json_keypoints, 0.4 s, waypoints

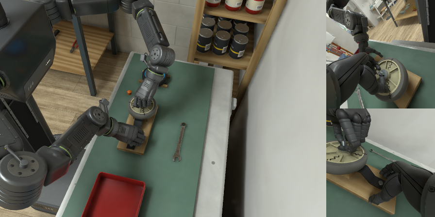R 455 -53 47, 1 37 -93, 100 -1 1, 65, tips 12 0 104, 17 78 106, 3 78 105, -11 78 102, -24 80 90. L 468 56 98, 0 1 -100, 37 93 0, 11, tips 14 -23 90, 14 -56 91, 5 -37 62, -8 -34 56, -18 -32 50. Base. Camera 636 -547 886, -9 60 -79, 98 21 5
{"right": {"points": [453.5, -97.2, 158.6, 412.4, -52.7, 46.6, 497.4, -53.1, 47.5], "thumb": [12.5, 0.4, 104.5], "index": [17.4, 78.3, 105.6], "middle": [3.0, 77.8, 104.9], "ring": [-10.6, 78.4, 102.1], "little": [-23.6, 79.7, 90.0]}, "left": {"points": [467.7, 55.1, 217.7, 473.4, 70.0, 97.8, 461.9, 41.5, 97.6], "thumb": [13.8, -23.0, 89.8], "index": [14.5, -56.2, 91.3], "middle": [5.4, -36.6, 62.1], "ring": [-8.2, -33.8, 55.6], "little": [-17.8, -32.5, 50.4]}, "base": [0.0, 0.0, 0.000]}

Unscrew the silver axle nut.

{"right": {"points": [454.7, -97.8, 152.4, 411.1, -52.4, 41.8, 496.0, -52.9, 40.6], "thumb": [12.3, 0.4, 104.5], "index": [17.4, 78.1, 104.8], "middle": [3.0, 77.2, 105.1], "ring": [-12.7, 76.4, 103.1], "little": [-23.6, 80.2, 89.7]}, "left": {"points": [468.0, 54.6, 218.1, 474.3, 68.2, 98.1, 461.3, 41.5, 98.0], "thumb": [14.3, -24.5, 89.8], "index": [14.5, -54.6, 91.3], "middle": [5.4, -36.7, 61.9], "little": [-17.6, -32.5, 50.5]}}
